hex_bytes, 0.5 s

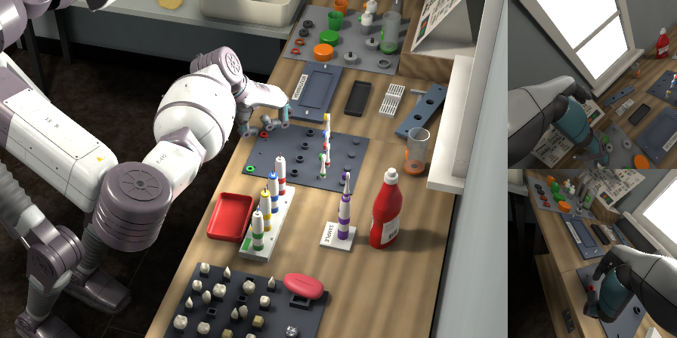R 4 1258 1465, -1 100 0, 93 1 37, 14, tips 24 34 133, 26 82 136, 9 54 92. L 239 951 1745, 0 100 0, -83 0 55, 119, tips 21 13 152, 30 -130 154, 6 -130 154. Camera 1269, -1 68 73, 100 2 0

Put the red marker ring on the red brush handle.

805801889800800800E288008008008008008008008008008017FF800800800800000800800800800800800800800800
